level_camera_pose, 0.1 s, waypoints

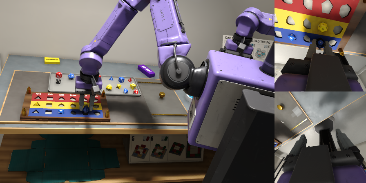R 448 405 963, 0 100 0, 99 0 -15, 94. L -86 612 870, 0 100 0, 98 0 21, 26. Base. Camera 1519, 10 50 86, 98 -19 0
R612601491500600500599500485094 L478653467500600500598500521026 B500500500

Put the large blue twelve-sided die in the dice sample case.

L478656467500600500598500521021 B500500499
